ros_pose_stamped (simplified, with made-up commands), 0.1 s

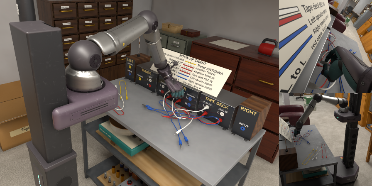R 674 14 65, 19 -1 -98, -4 -100 0, 0, tips 17 35 106, 19 54 108, 6 45 63, -10 43 56, -22 41 51. Base. Camera -328 -666 697, 63 63 -46, 73 -68 6
pose: {position: {x: 0.6739, y: 0.0136, z: 0.0653}, orientation: {x: 0.995, y: -0.021, z: 0.097, w: 0.003}}
gripper: {position: 0.0001}
thumb: {thumb_x: 0.0172, thumb_y: 0.0347, thumb_z: 0.1060}
index: {index_x: 0.0187, index_y: 0.0543, index_z: 0.1085}
middle: {middle_x: 0.0064, middle_y: 0.0451, middle_z: 0.0629}
ring: {ring_x: -0.0098, ring_y: 0.0430, ring_z: 0.0558}
little: {little_x: -0.0217, little_y: 0.0414, little_z: 0.0509}
base: {forward: 0.0000, left: 0.0000, turn_left: 0.000}

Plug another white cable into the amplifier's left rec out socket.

pose: {position: {x: 0.6849, y: 0.0135, z: 0.0655}, orientation: {x: 0.995, y: -0.021, z: 0.097, w: 0.003}}
gripper: {position: 0.0000}
thumb: {thumb_x: 0.0195, thumb_y: 0.0501, thumb_z: 0.0976}
index: {index_x: 0.0227, index_y: 0.0383, index_z: 0.0973}
middle: {middle_x: 0.0063, middle_y: 0.0447, middle_z: 0.0632}
ring: {ring_x: -0.0100, ring_y: 0.0424, ring_z: 0.0560}
little: {little_x: -0.0213, little_y: 0.0414, little_z: 0.0509}
base: {forward: 0.0001, left: 0.0000, turn_left: 0.000}
